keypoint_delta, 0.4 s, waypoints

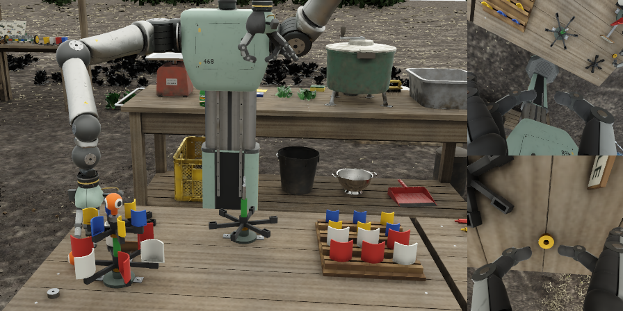R -408 681 1350, -1 100 1, 7 1 -100, 38, tips 0 -29 129, 23 101 131, 0 26 131, -23 101 131. L 82 211 1526, 0 100 0, -95 0 -30, 26, tips 0 23 129, 23 -102 129, 0 -21 131, -23 -100 131. Base. Camera 1550, 0 31 95, 100 -1 0

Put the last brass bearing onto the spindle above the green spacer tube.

R499524498499501502500500493t500500500i500503498m500499500r500503497 L500500500496500499504500501t500500500i500500500m500500500r500497497 B500500500
